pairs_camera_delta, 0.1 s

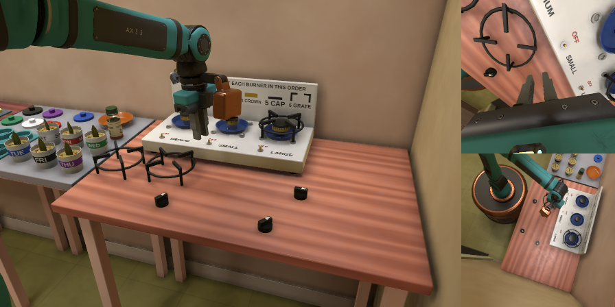R -77 -53 934, 8 89 44, 60 -40 69, 18. Camera 522, -2 -88 -48

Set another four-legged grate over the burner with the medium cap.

position x=-33 y=+19 z=-12 rotation rx=+1.8 ry=+9.5 rz=+7.5
